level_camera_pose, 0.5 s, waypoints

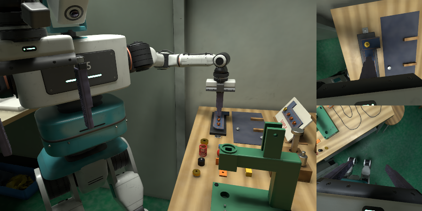R -205 179 341, 0 100 0, -81 0 -58, 128. L 275 432 950, 1 100 0, 96 -1 -28, 0. Base. Camera 485, -2 37 93, 100 5 0
R449545335500600500419500442128 L569608487501600500596499472000 B500500500

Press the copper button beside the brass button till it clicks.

L569613487500600500596500472000
